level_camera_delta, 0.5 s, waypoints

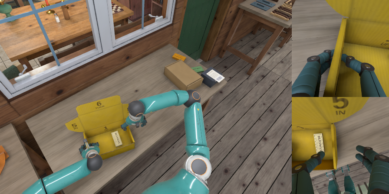R -31 876 483, -7 98 18, 93 0 38, 79, tips 0 -49 145, 12 47 147, -12 47 146. L -282 980 409, -37 69 62, 87 3 50, 4, tips 0 9 143, 12 -12 146, -12 -13 146. Base. Camera 1006, 3 79 62, 100 -4 0

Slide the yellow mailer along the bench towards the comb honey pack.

R567500592502493501501t500500500i500500500m500500500 L479500505500486500496t500490495i500508497m500514494 B500500500
